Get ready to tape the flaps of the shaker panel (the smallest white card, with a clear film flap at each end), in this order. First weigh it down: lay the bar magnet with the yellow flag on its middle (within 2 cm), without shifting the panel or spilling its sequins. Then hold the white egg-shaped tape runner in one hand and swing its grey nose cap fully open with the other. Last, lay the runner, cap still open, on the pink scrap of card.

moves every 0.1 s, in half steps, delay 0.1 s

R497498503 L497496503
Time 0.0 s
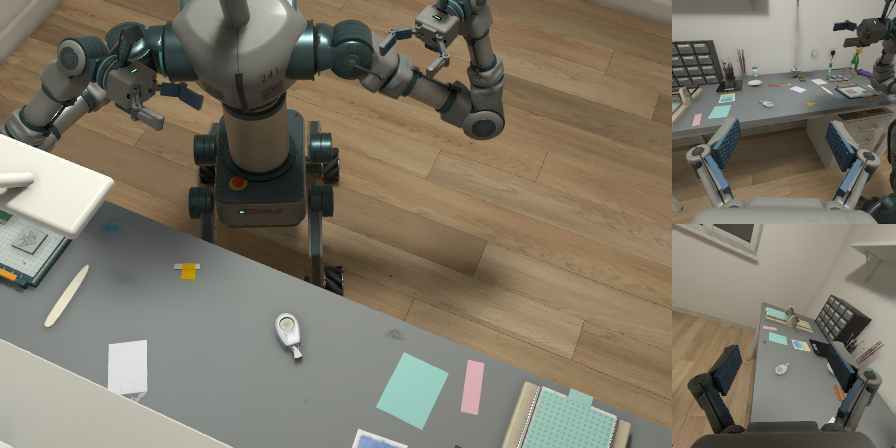C557 R435758473584508446454459422096e338814493 L530778523441508420420506559096e582849555

Re485492511
Re462472530
R497496503e451458542
Re454456545
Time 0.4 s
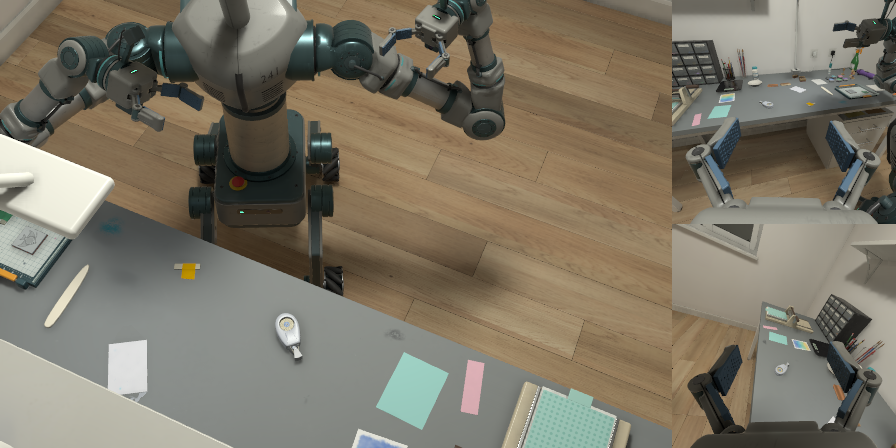C557 R435758473584508446454459422096e334810496 L530777523441508420420506560096e582849555

Re459456546 L499498501
Re460456548
Re471460541
hold
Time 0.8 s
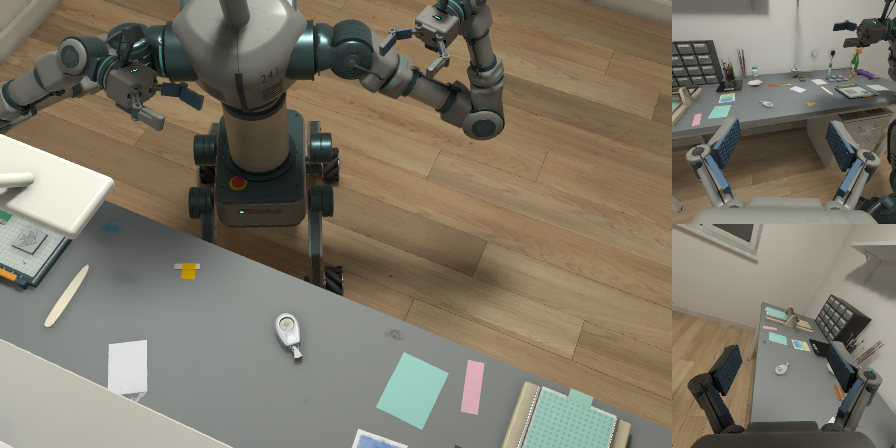C557 R435758473584508446453459422096e325800506 L530778523441508420420506559096e582849555

hold
hold
hold
hold
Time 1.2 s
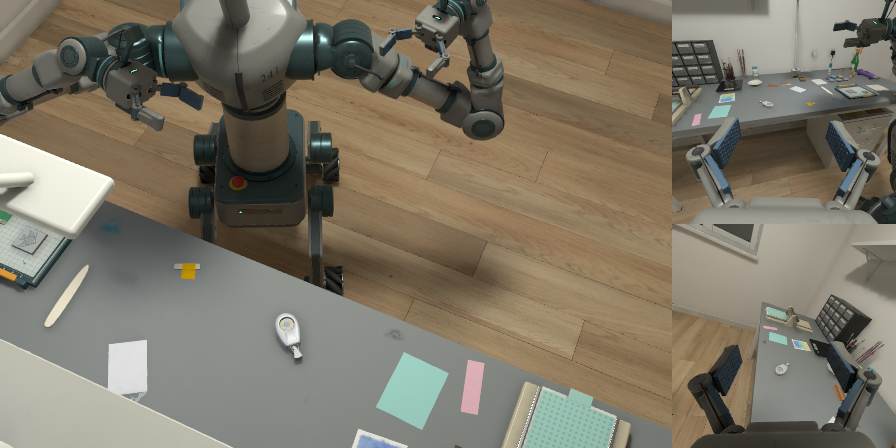C557 R435758473584508446454459422096e323797509 L530778523441508420420506559096e582849555

R497504500503504500500e497498503
R497516495507508501497
R495532488513514501500
R495544485517518502495
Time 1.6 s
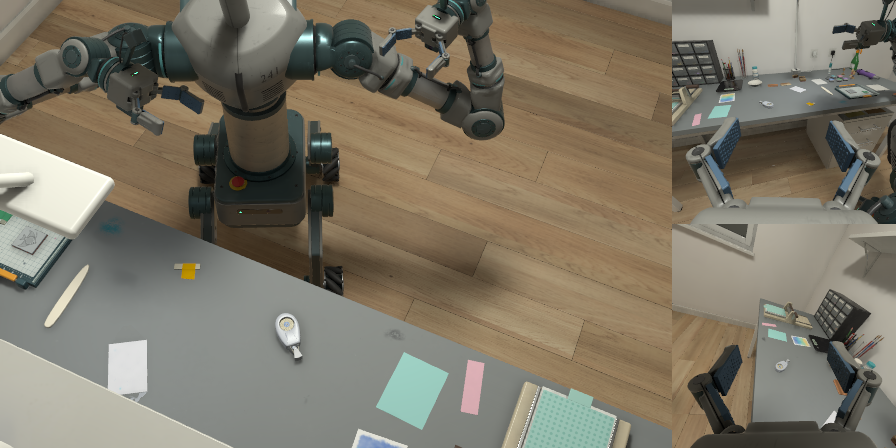C557 R434761472582510443450462422093e322797510 L530778523441508420420506559096e582849555

R492550482521524503500
R492552479524528503500
R493554481527528503500
R493552483527528503496e520488480
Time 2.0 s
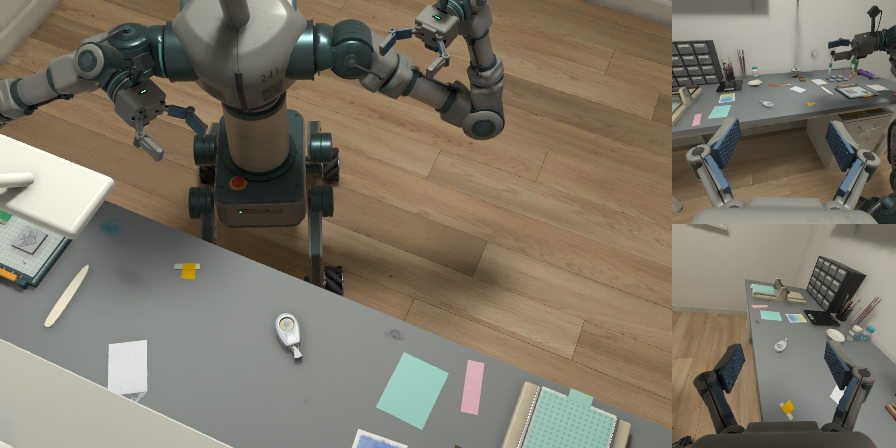C557 R433772467570522432437474427091e324797508 L530778523441508420420506559096e582849555

R493550483526528504500e520484480
R492548482526528504500
R492548482526528504500
R493548483526528504496
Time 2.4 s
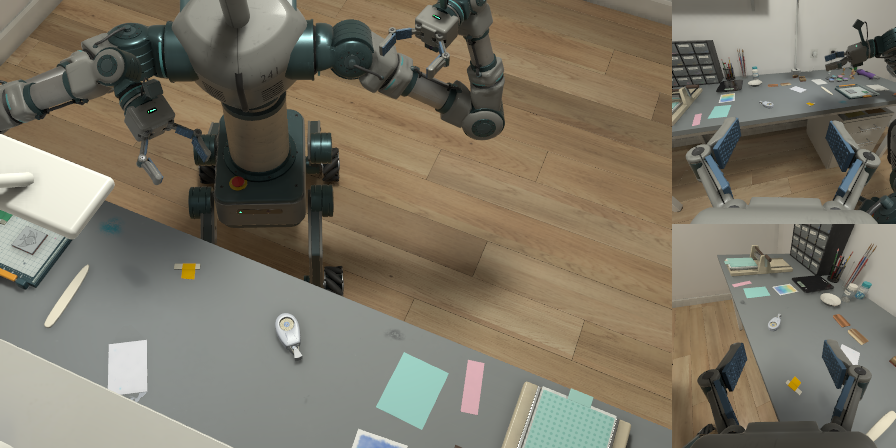C557 R432784463554538425423486437087e328794504 L530778523441508420420506559096e582849555

R492548485527530503500
R492548485527530503500
R492546485526528504500
R492546485526528504496
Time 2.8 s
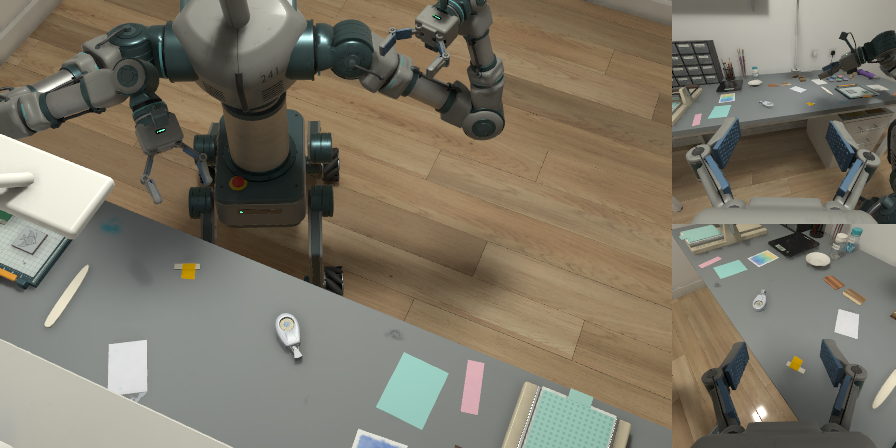C557 R431795459537554424412495453083e335793498 L530778523441508420420506559096e582849555

R492548485526528504500e534494477
R493550483526528504500
R492550485527528503500
R492552485527528503495
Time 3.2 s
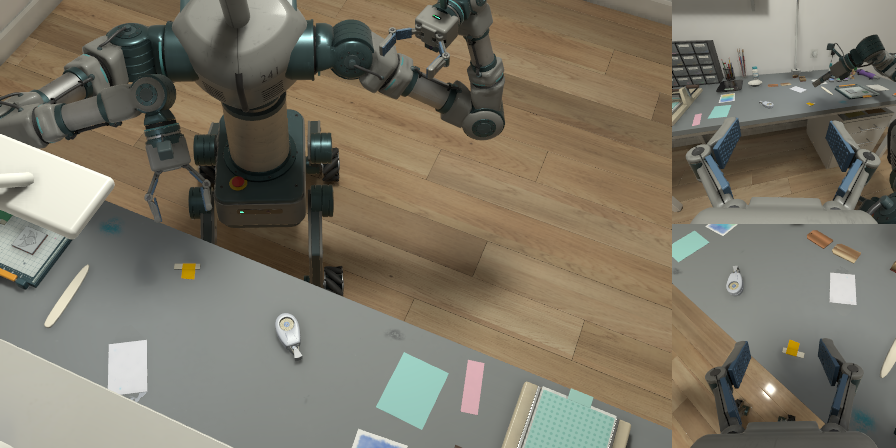C557 R429806455520569430404499472079e342792493 L530778523441508420420506559096e582849555

R492554485526528504500
R493554483524526503500
R494548486520524502500
R494540489517520502500
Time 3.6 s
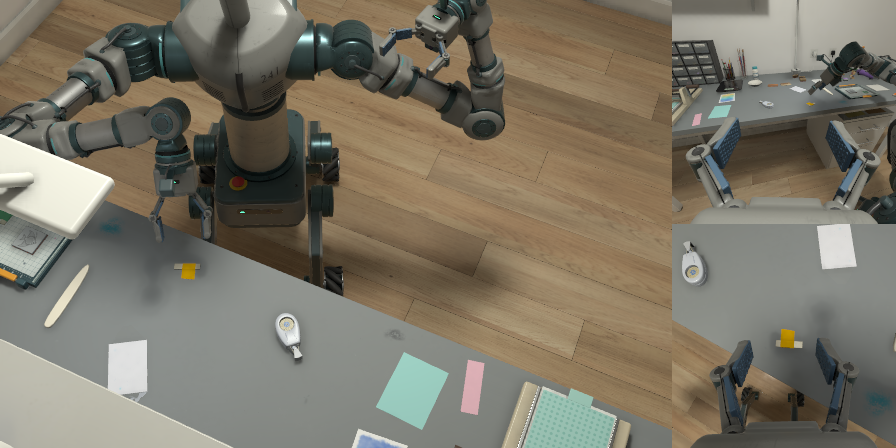C557 R428819451505582442400501493074e348795488 L530778523441508420420506559096e582849555

R495526493511512502500
R497512497506506500500
hold
R499498501
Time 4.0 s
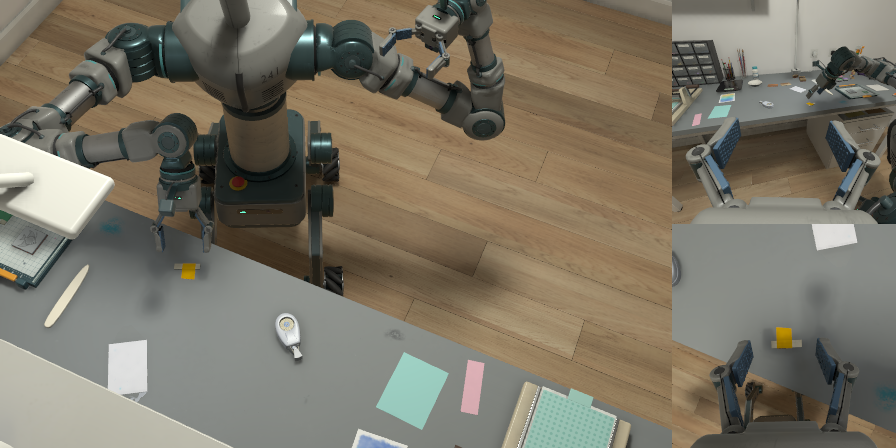C557 R428824449499586449400500501074e351797486 L530778523441508420420506559096e582849555

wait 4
R497496503
R496494504
hold
hold
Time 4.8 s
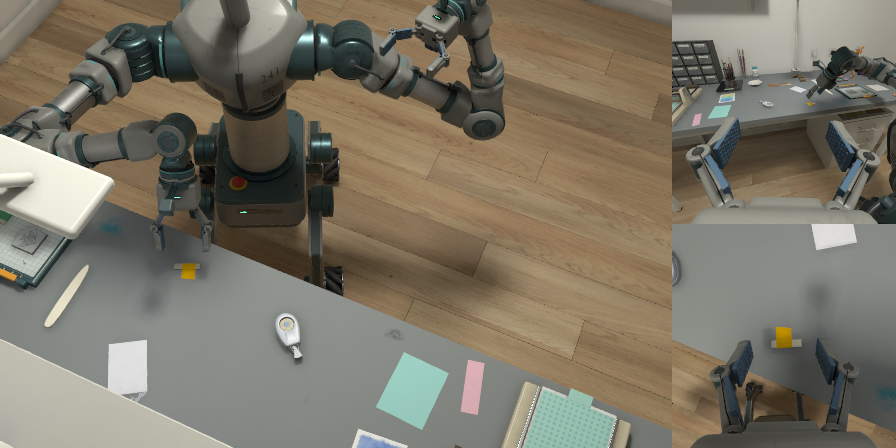C557 R427824450500586448400500501074e351797486 L530778523441508420420506559096e582849555

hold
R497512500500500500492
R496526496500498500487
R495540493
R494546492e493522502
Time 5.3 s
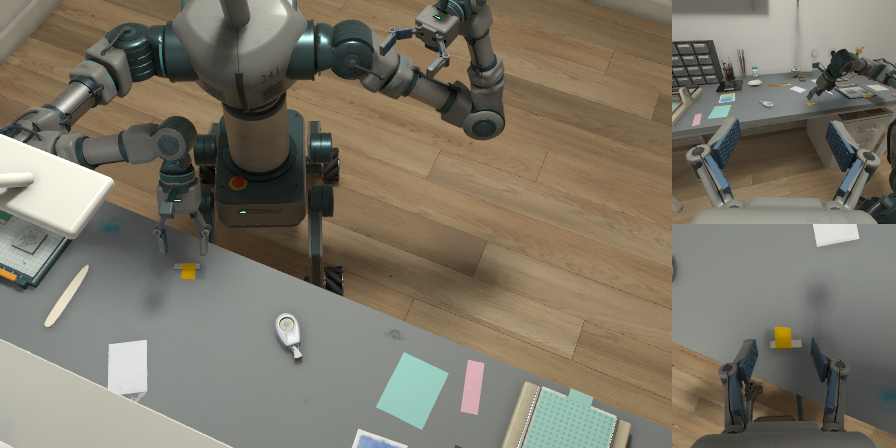C557 R427827449500586448400500501061e350799486 L530778523441508420420506559096e582849555

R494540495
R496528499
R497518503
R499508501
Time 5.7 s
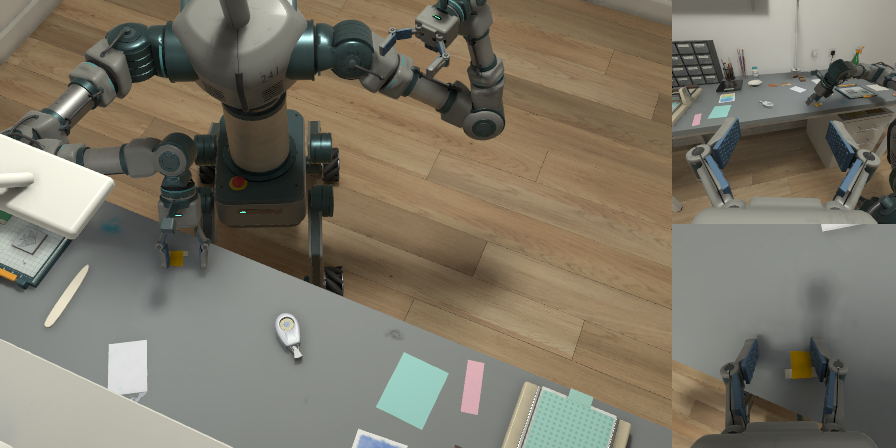C557 R426836448500586448400500500061e348803487 L530778523441508420420506559096e582849555

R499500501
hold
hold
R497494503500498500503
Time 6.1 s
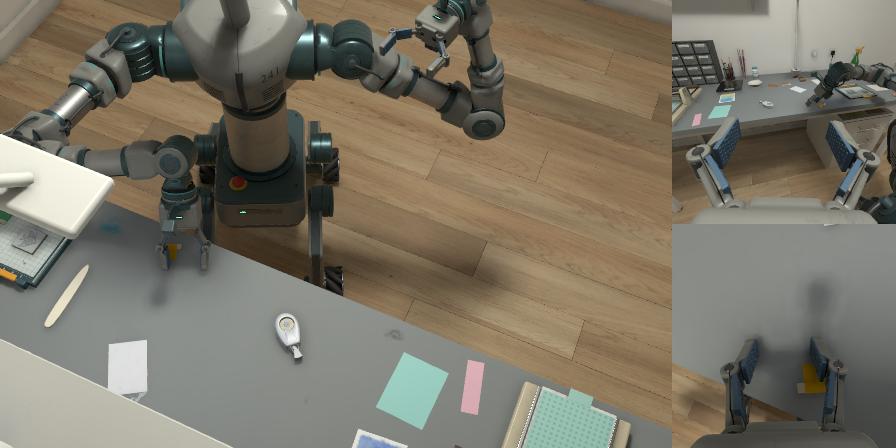C557 R426837448500586448400500500061e348804487 L530778523441508420420506559096e582849555

R496484504500498500511
R491462510
R483446522500498500500
R467444546500496500500
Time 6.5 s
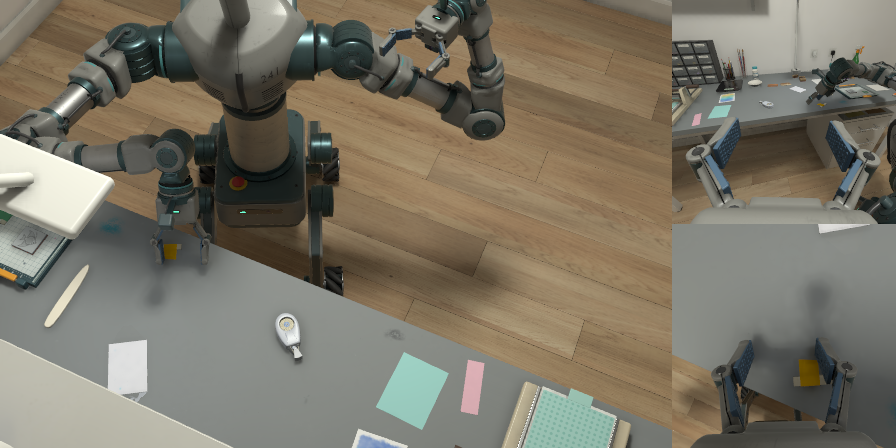C557 R425832449500586448400500499072e347802487 L530778523441508420420506560096e582849555

R454454564
R458478556501498499500
R471502538
R486508519
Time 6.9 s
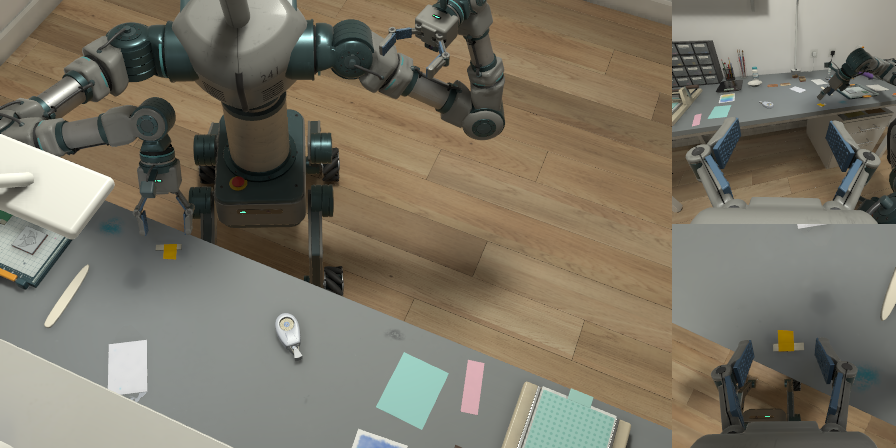C557 R417825460502585448400500497072e340799493 L530777523441507420420506560096e582849555

R495502506
hold
hold
R499508499500500500494
R498520496500500500489
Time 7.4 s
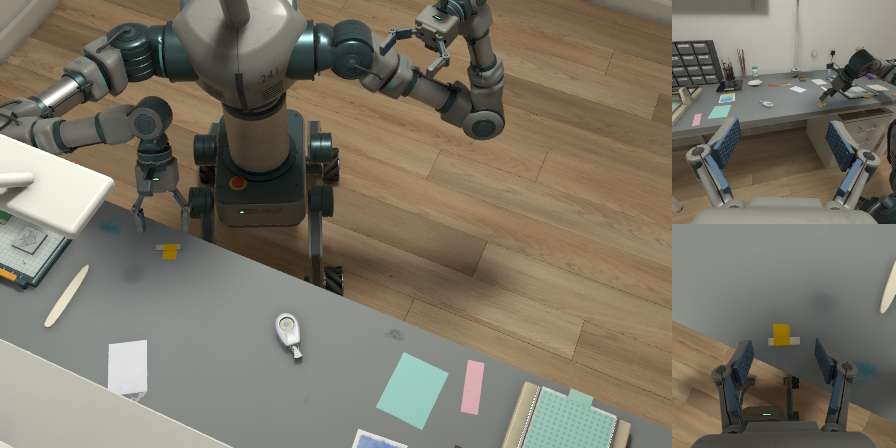C557 R416826461502586449400500497072e338799494 L530778523441508420420506559096e582849555

R498530490
R497536489e496518502
R497532492499500501500
R497524497
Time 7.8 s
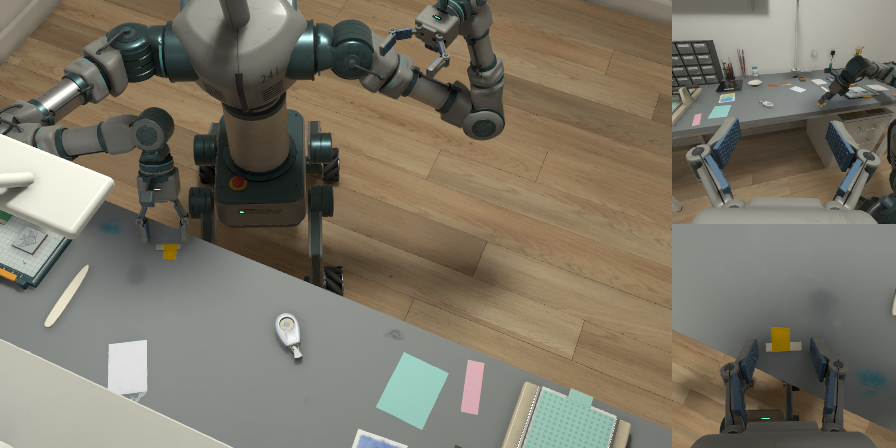C557 R416833459502586449400500497061e337803494 L530778523441508420420506559096e582849555

R499516501
R499508501
hold
hold
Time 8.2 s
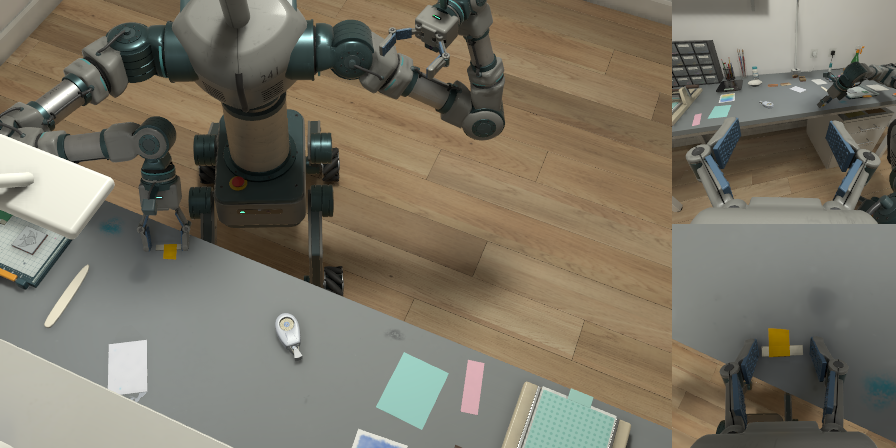C557 R416837459501586448400499497061e337805494 L530778523441508420420506559096e582849555

R500500500501500499500
hold
R500502500500498500500
hold
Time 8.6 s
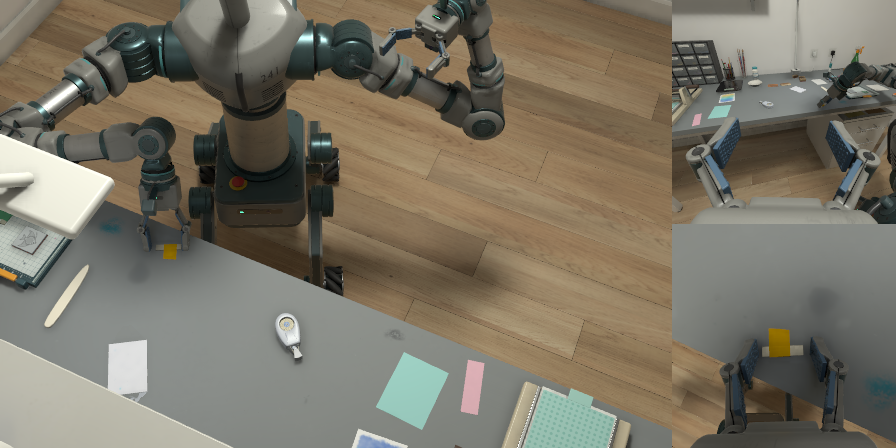C557 R416837459501586449400500497061e337805494 L530778523441508420420506559096e582849555

hold
R500502500501500499500
R500504500
hold
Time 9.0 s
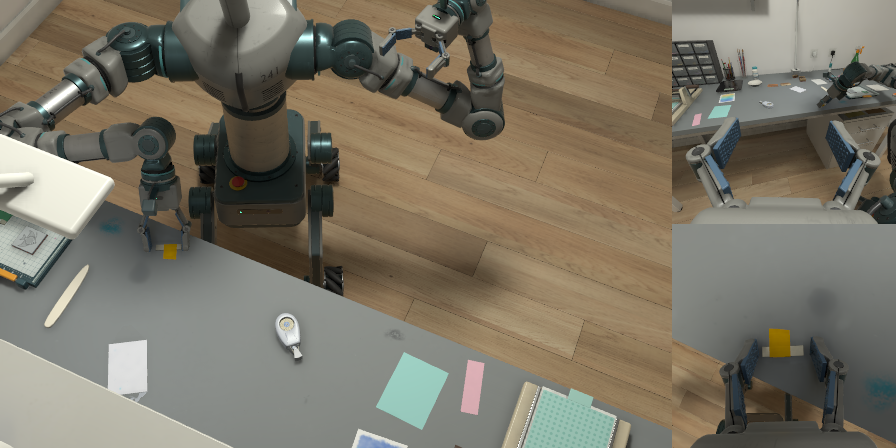C557 R416837459502586449400500496061e337805494 L530778523441508420420506559096e582849555

hold
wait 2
R500506500500498497500
hold
hold
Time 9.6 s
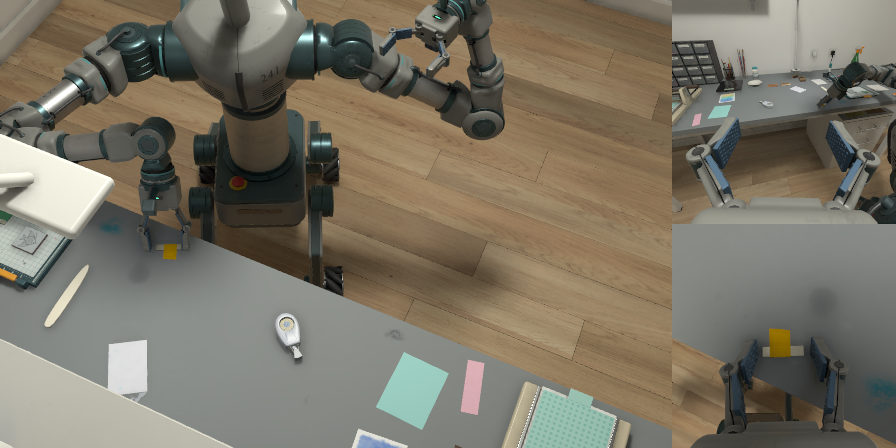C557 R416837459502586449400500496062e337805494 L530778523441507420420506559096e582849555

hold
R500508500
R500508500500500497500
hold
R500510500
hold
